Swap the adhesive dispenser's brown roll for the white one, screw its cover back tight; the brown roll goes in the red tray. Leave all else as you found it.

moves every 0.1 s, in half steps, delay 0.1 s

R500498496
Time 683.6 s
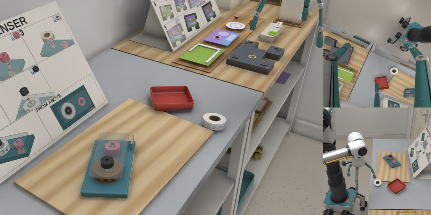C534 R584593480500600500442500419175t500404700i583548700m417548700e672527475

R490498488t500506500i495497500m505497500
R474502476500496500500t500512500i490494500m510494500
R449504459500494500500t500512500i490494500m510494500
R425508443500490500500t500511500i491495500m509495500
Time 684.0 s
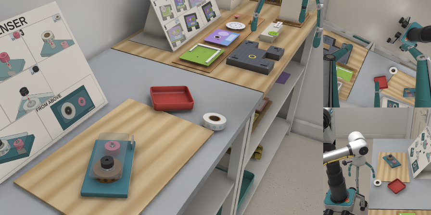C534 R582594478500600500442500418160t500414700i575543700m425543700e671527476

R411510432500490500500t500511500i490495500m510495500
R405510427500488500500t500511500i491495500m509495500
R404510424500488500500t500511500i491495500m509495500
R404510424500488500500t500511500i491494500m509494500e385496540
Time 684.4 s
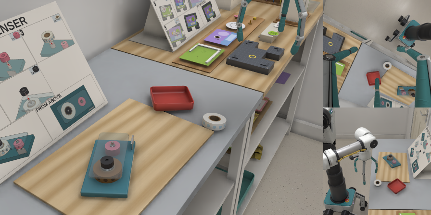C534 R567596468500600500447500415132t500428700i563537700m437537700e656526485

R404510424499488502500t500511500i491494500m509494500e379494530
R403510426499488502500t500511500i490494500m510494500e379492523
R404512424499488502500t500511500i490495500m510495500
R404512424499488502500t500511500i490495500m510495500
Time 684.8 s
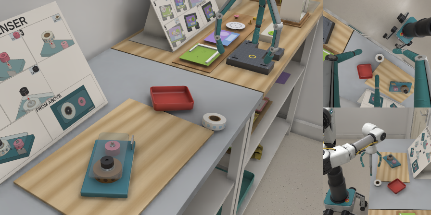C534 R551598456501600500454500411103t500443700i551529700m449529700e634525491

R404512424502488501500t500512500i490494500m510494500
R403510426502488501500t500512500i490494500m510494500
R403510426502488501500t500512500i490494500m510494500
R403510426499488502500t500511500i489494500m511494500
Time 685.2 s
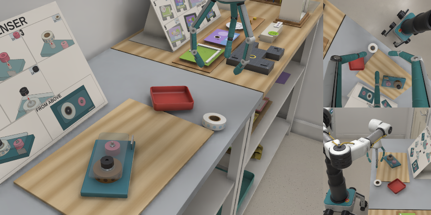C534 R534600444501600500460501408073t500459700i538522700m462522700e610525492

R405512425499488502500t500506500i495497500m505497500
R405512425499488502500t500504500i495497500m505497500e389502468
R405512425499488502500t500505499i495497499m505497499
R403512426499488502500t500512497i485491496m515491496
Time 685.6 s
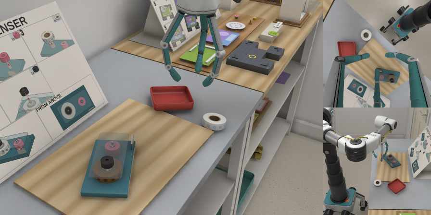C534 R518603433501600500466500406054t500468700i529517700m471517700e589526488

R405516425499488502500t500502499i496498499m504498499
R405520427501488503500t500495501i504502501m496502501
R406526428502488501500
R406532428502488501500
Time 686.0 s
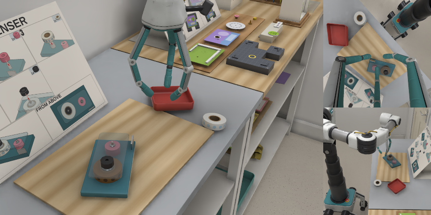C534 R501606421500600500473500404046t500470699i525515699m475515699e570528480

R413538431
R422542437499500502500
R432548444499510502500
R439554452499518502500
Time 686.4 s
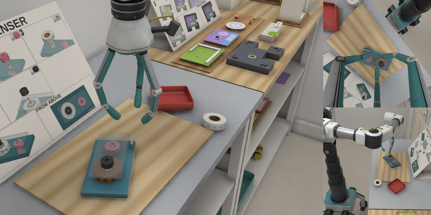C534 R486612410501600500476500403050t500469699i527516699m473516699e554531469

R447560458501524503500
R454566462501528503500
R464564469501526503500
R473560478499524502500
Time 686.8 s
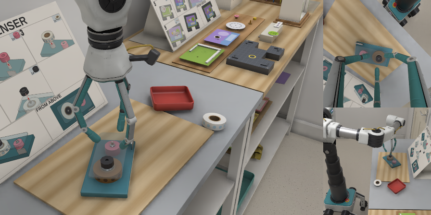C534 R477623404501600500463500407050t500469699i527516699m473516699e546537460

R485544486499516502500
R493526492
hold
hold
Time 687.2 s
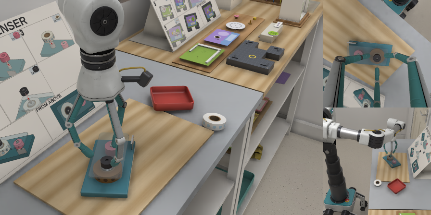C534 R474630402500600500455500411050t500469699i527516699m473516699e544542456

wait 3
R502496496
R503496495
hold
hold
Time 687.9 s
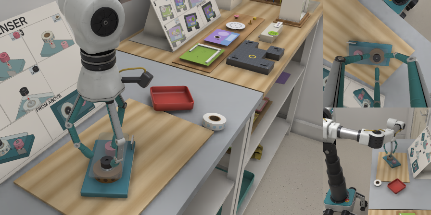C534 R474630401500600500455500411050t500469699i527516699m473516699e544542456

hold
R501508498500506500500t500503500i497499500m503499500
R500518500500512500500t500505499i494497499m506496499
R500524500500516500500t500518495i478487493m522487493
R500522500500516500500t500504499i496497499m504498499
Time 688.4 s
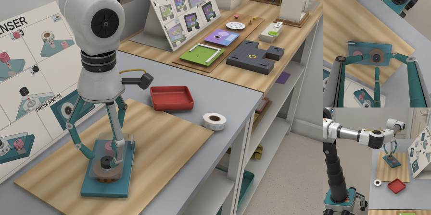C534 R474631401500600500453500412044t500472699i525514699m475514699e544543456

R501518498t500495502i506504502m494504502
R499512497i512507504m488507504
R498512499m486509506
Rm484510506
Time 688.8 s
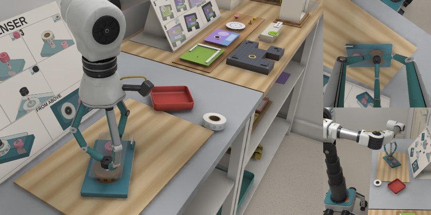C534 R475634401500600499447499415033t500473699i523513699m487507695e544545455

Rm481512507
Rm479513507
R498512499m476515508
Rm474516508
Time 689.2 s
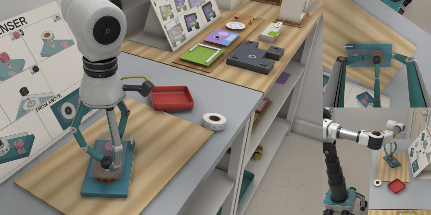C534 R475634401499600499447499415034t500473700i524514699m487507695e544545455

R498508499t500496500i503502500m468519508
R496500500m466521508
R496494500501500498500m474516505
R499478497m509495498
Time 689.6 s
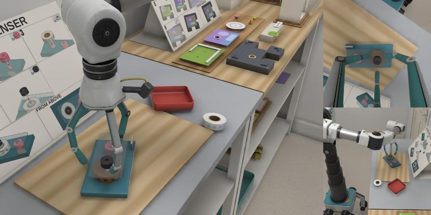C534 R474635402500600499447499415063t500469700i527515699m456526703e544545455

R503478495m517490497
R504484497m514491497
R501490498m506496498
hold
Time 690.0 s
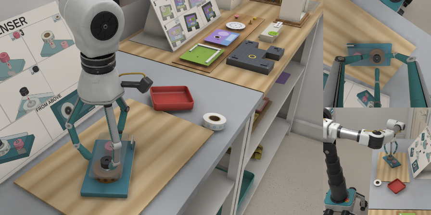C534 R474632402500600500447500415051t500469700i527516699m471517700e544544455

hold
Rm501500500
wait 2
R501504498t500501500i499499500
R501510498t500509498i490494498m510494498
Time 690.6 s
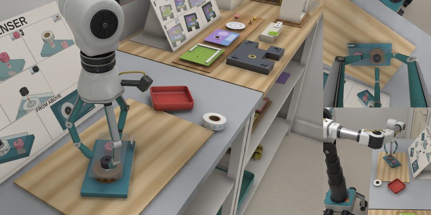C534 R474631402500600500447500415050t500469700i527516699m473516699e544543456

R501516498t500502500i498499500m501499500
R502516496t500507498i492495498m508495498
R502514496t500497501i504502501m497502501
R501510498
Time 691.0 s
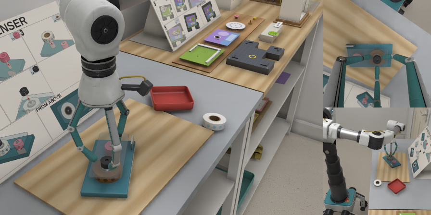C534 R474634402500600500447500415035t500476698i520511698m479512698e544545455

R501506498
R499504497
hold
hold
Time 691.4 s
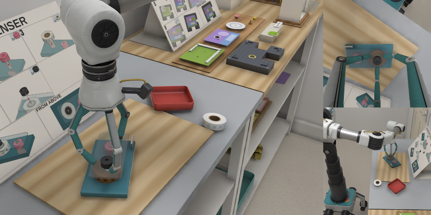C534 R474635402500600500447500415044t500471699i525514699m476514699e544545455

hold
Rt500503500i498499500m502499500
Rt500508500i493496500m507496500
Rt500502500i498499500m502499500
Rt500508498i490494498m510494498
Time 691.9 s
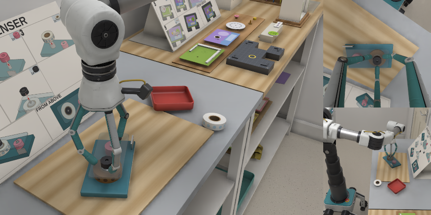C534 R474635402500600500447500415034t500477699i521512699m480512699e544546455

Rt500515496i482490494m518489494
Rt500520494i476486491m523486491
Rm520488492
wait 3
R501498498500496500500
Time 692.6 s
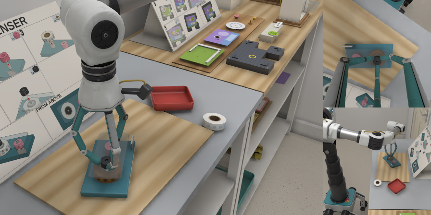C534 R474635402500600500447500415021t500483698i515508698m485509698e544546455

R501498498500478500500
R501498498502456501500
R501498498502438501500
R501498498502430501500
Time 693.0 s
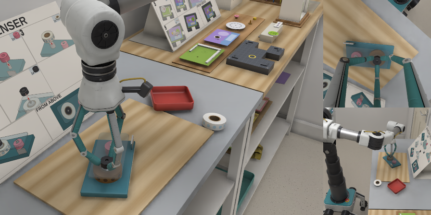C534 R474635402500600500460500408021t500483698i514509698m485509698e544545455

R501498498500428500500
R501498498500428500500
R501498498500428500500
R501498498500428500500
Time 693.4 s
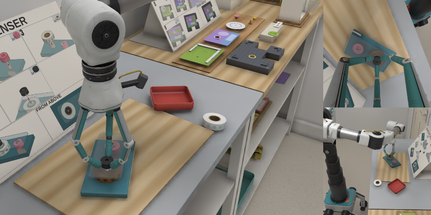C534 R474635402500600500500500400021t500483698i514509698m485509698e544545455

R501498498500428500500i482486492m521489492
R501498498500424500500
R501498498502402501500
R501498498502380501500
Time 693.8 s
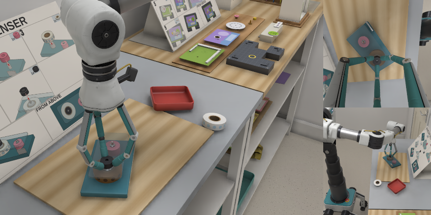C534 R474635402500600499542500409021t500483698i514509698m485509698e544544455

R501498498502362501500
R501498498500354500500
R501498498500352500500
R499498497500350500500
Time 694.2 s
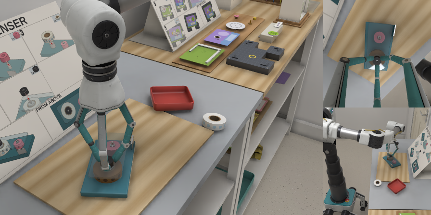C534 R474635402500600500594500465021t500483698i514509698m485509698e543543455

R499498497500350500500
R499498497500350500500
R501498498500350500500t500511497i486488494m517492494
R501498498500350500500t500508498i490490496m514494496
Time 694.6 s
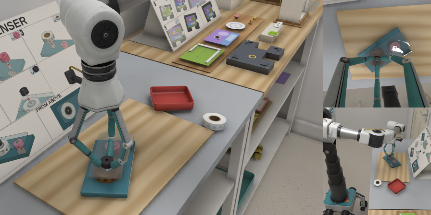C534 R474635402500600500588500548021t500483698i514509698m485509698e543542455

R502498496500350500500m514494495
R500498496500358500500t500509497m513494495
R500498496500398500500
hold
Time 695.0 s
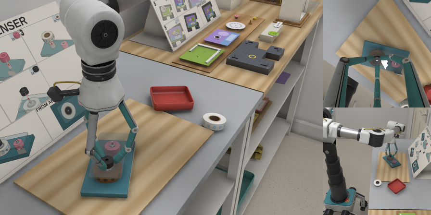C534 R474635402500600500523500597022t500482698i515508698m486509698e543541455

hold
hold
hold
hold
R502498496500504500500t500504499i494495498m506496498
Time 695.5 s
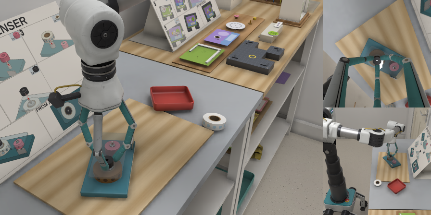C534 R474635402500600500508500600022t500482698i515508698m485509698e542541455

R502498496500512500500t500499500i499500500m500499500e501494503
R502498496500534500500i501500500m499500500
R501498498500562500500t500499500i501500500m499501500
R499498497500594500500
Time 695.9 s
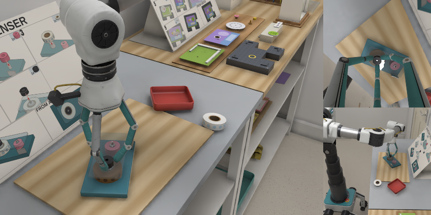C534 R475635402500600500519500598025t500481698i517509699m484510698e542540455

R501498498500618500500
R501498498502634501500
R501498498502640501500
R502498496500642500500i498501499
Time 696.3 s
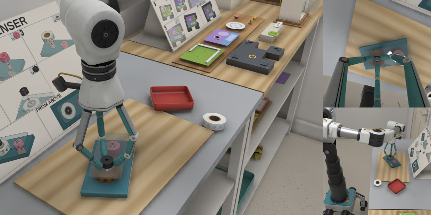C534 R474635402500600500576500565026t500481698i517509699m484511698e543541455

R501498498500642500500i499500500
R501498498500642500500
R501498498500642500500i499500500
R500498496500642500500
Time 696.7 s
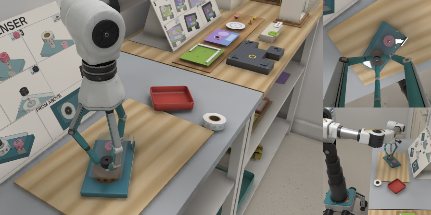C534 R474635402500600500599500489026t500480698i517509699m484511698e543542455

R501498498501642498500
R501498498501642498500
R501498498500642500500
R499498497502642501500
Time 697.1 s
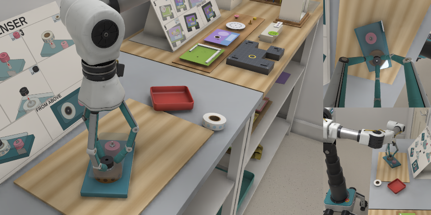C534 R475635402500600500560500420026t500480698i517509699m484511698e543543455

R501498498500644500500m500499500e500502500
R502498496500644500500
R500498496500636500500
R501498498500596500500
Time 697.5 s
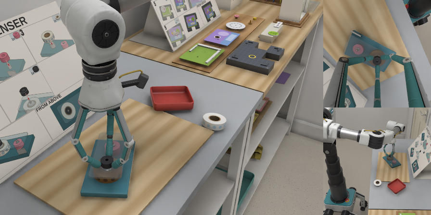C534 R474635402500600500482500402026t500481698i517509699m483511698e543544455

R501500498500552500500
Rt500501500
hold
hold
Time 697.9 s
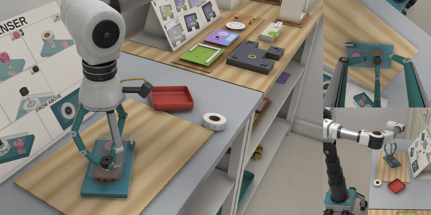C534 R474635402500600500452500413026t500481698i517509699m483511698e544544455

hold
R502498496500494500500t500502501i502502501m502498501
R500498496500486500500t500501501i497499500m502498500
R499498497500472500500t500503499i493497498m505496498
R501498498500456500500i493496498
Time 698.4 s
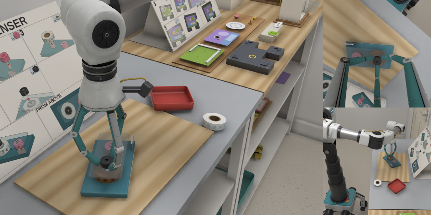C534 R474635402500600500456500410025t500481699i516509699m484509699e544544455

R501498498500422500500t500506498i492495498m508496498
R501498498500390500500t500508499i491494498m510496498
R499498497500368500500t500509498i490493497m512495497
R499498497502360501500m513494496
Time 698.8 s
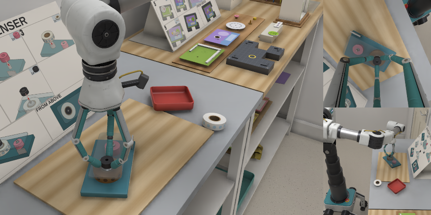C534 R475635402500600500501500400022t500482699i515509699m484509699e543544455

R500498496502356501500i490493496
R500498496502356501500t500509497i489493496
R502498496500354500500
R502498496500354500500i488493496
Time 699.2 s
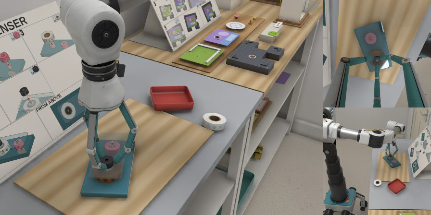C534 R474635402500600500574500432022t500483699i515508699m485509699e543543455

R502498496500354500500t500510497m513493495
R502498496500356500500i487493495m514493495
R502498496500356500500
R502498496500356500500t500512496i485492494m516492494
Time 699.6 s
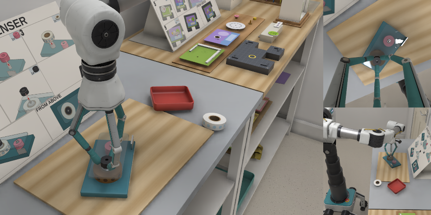C534 R474635402500600500600500509022t500482699i515508699m485509699e543542455

R502498496500354500500i485491494
R502498496500354500500
R502496496500354500500t500512496m516491494
R502496496500356500500
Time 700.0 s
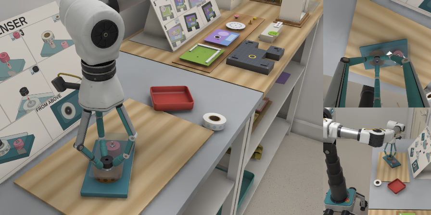C534 R474635402500600500560500580021t500483698i515508699m485509699e543541455

R502498496500356500500
R504498497500356500500
R503496499500354500500
R503496499500354500500
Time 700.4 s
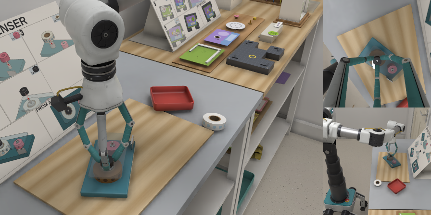C534 R474635401500600500481500598021t500483698i515508699m485509699e542541455

R501496498500354500500
R501496498500356500500
R501496498500356500500
R501496498500356500500
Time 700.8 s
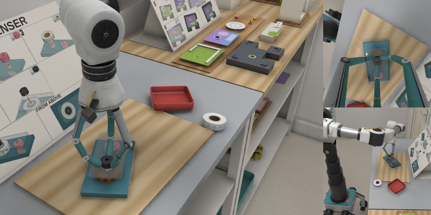C534 R474635401500600500414500551021t500483698i515508699m485509699e542540455

R501496498500356500500
R501496498500362500500
R501498498500400500500i484492494m516490494
hold
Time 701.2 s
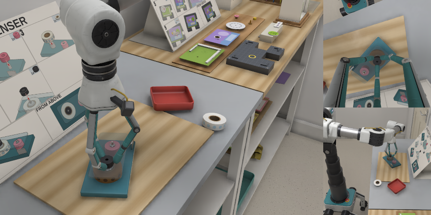C534 R475635402500600500404500474021t500483698i515508699m485509699e542540455

hold
hold
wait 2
R499496497500504500500t500506498i492495497m508495497
R499496497500512500500t500499500i500500501m500500501
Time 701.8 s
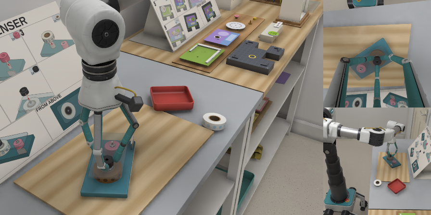C534 R475635402500600500409500460021t500483698i514508699m485509699e542540455

R499496497500536500500i501501500m499500500e498492499
R501498498502562501500t500499500i501501500m499501500
R501498498502596501500t500499500i501502499m498501499
R502498496500624500500t500498500
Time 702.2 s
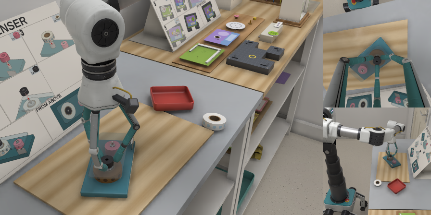C534 R474635402500600500403500476026t500481699i517509700m484510699e542539455

R501498498500642500500t500499500
R501498498500650500500t500499500i502501500m499501500
R501500498500654500500t500498501m499501501
R500500496500654500500i502501501m499501501
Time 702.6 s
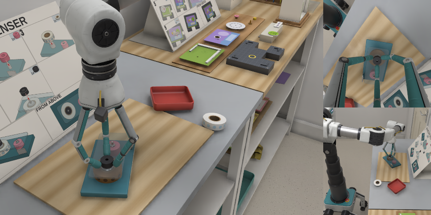C534 R474635402500600500413500549029t500479699i518510699m482511699e542539455

R501498498500654500500
R501498498500654500500m499500500
R501498498500654500500
R500498496500652500500
